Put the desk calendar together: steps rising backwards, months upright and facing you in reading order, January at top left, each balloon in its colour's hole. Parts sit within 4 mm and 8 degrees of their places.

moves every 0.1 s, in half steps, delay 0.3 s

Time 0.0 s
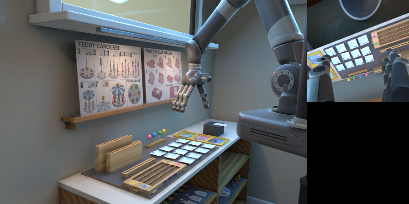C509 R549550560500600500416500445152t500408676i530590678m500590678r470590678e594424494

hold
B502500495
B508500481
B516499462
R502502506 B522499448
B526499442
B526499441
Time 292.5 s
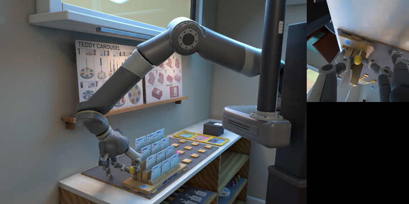C509 R481600485548581535417530546018t500478676i530594676m500520678r470595676e522480453

Rt500494500i500514493m500506500r500513493
Ri500517491r500520489
Ri500517490r500518490
Ri500516489r500513491
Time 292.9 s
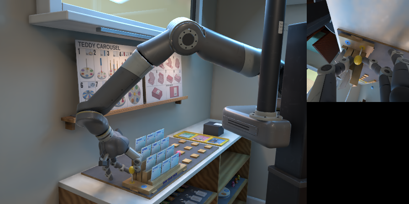C509 R481600485548581535417530546026t500474676i530595676m500523678r470596675e522480453

Rt500499500i500513490r500511492
Ri500509493r500509493
Ri500505496
hold
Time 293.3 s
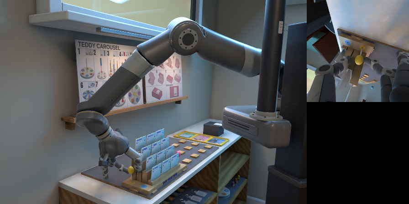C509 R481600485548581535417530546033t500471676i530617663m500527678r470617663e522480453

Ri500501499
R499498498
R491486493
R484470489
R483446486499496503500
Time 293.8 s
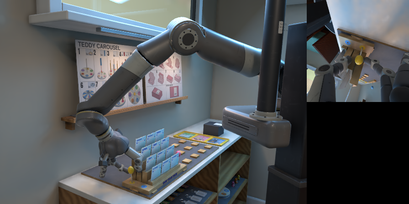C509 R481600485548581535417530546033t500470676i530624657m500527678r470625657e522480453

R487424484501490506500m500499500
R502408488501484513500t500501500e549412477
R516400497499480518500e568388481
R526400509497476519500
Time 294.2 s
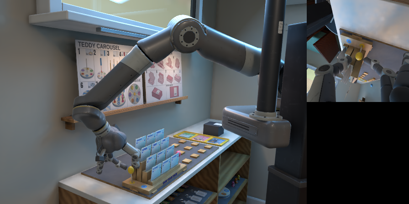C509 R478591482546582535415529544033t500470676i530625657m500527678r470625657e525473451

R530408524498474520500
R536428548498474520500
R544450570497474519500
R547474588496474517500
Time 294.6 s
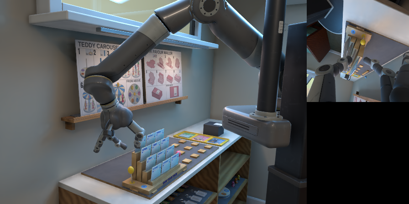C509 R480573482531586540407518531032t500471676i530625657m500526678r470625657e538453449

R547494597496476517500
R547502597498478516500
R547504597497480514500
R547504597496480515500
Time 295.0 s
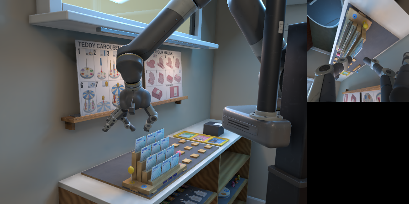C509 R490561499506591541400502509032t500471676i530625657m500526678r470625657e559431460

R547504597496478517500
R542504591497480514500
R534506579498482512500e519490540
R529508572498484510500e513494540
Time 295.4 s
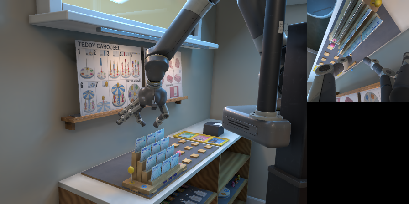C509 R500562521488592538401490493032t500471676i530625657m500526678r470625657e569424471

R522510560500488509500e508498543
R516510552501492506500e503502542
R512512547500492504500e504502544
R511512545498490505500e506504550
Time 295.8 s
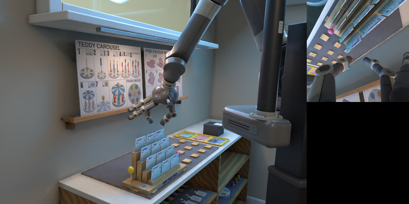C509 R507564538476591534404482480032t500471676i530625657m500526678r470625657e573422481

R512514547498490505500e507506556
R510518552500492504500e503510562
R507522551502492504500e502514565
R506524554502490506500e505516566
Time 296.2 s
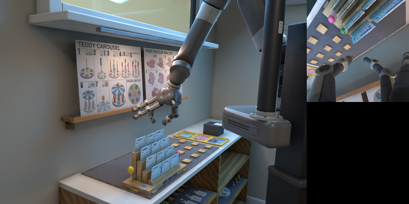C509 R510567548469590532406478473032t500471676i530625657m500526678r470625657e574423492

R506532565502488506500e502524575
R507540580501486506500e502534589
R505546592501484506500e508542599
R507548595501482506500
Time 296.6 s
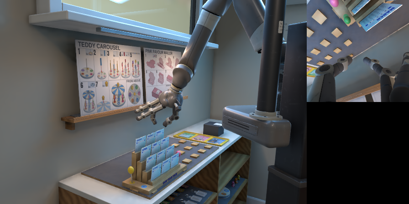C509 R511572560464588530409475466032t500471676i530625657m500526678r470625657e574427507

R508546599502482510500e528556605
R509544601503482512500e532560599
R507540595501480517500e550566600
R506532593498480525500
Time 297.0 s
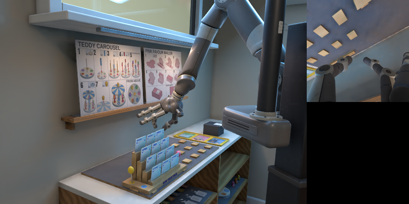C509 R512582580457587526415472455032t500471676i530625657m500526678r470625657e578438530

R505526587498482529500
R499524579496482530500
R491526559497486523500
R484528533499492513500
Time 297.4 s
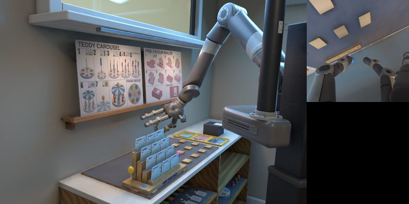C509 R513590601442579518428460443032t500471676i530625657m500526678r470625657e589454551

R482520514
R489508505
hold
R500500500
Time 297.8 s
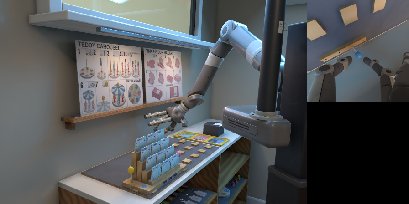C509 R510596611430570510440449438032t500471676i530625657m500526678r470625657e591466559

hold
hold
hold
R488504497503500497500
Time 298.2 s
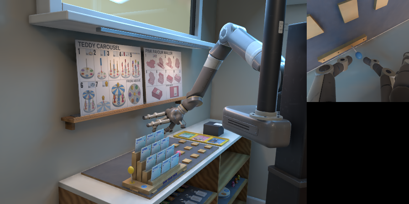C509 R509596612430570511440449438032t500471676i530625657m500526678r470625657e591466559

R478510494506500493500
R474514496507500491500
R480516500505500491500
R486514504504500494500
R490510502
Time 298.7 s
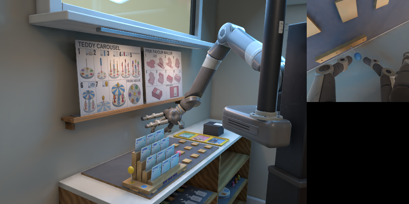C509 R506598611432572513438453437032t500471676i530625657m500526678r470625657e587467558

R496504502
R498500501
Rt500504500m500496500
Rt500510500m500495500
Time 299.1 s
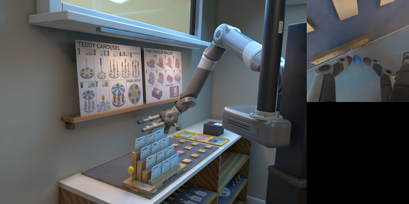C509 R503601611435574514437457436032t500471676i530625657m500526678r470625657e584468558

Rt500504500m500495500
Rt500499500m500495500
Rm500495500
Rt500503499m500498499
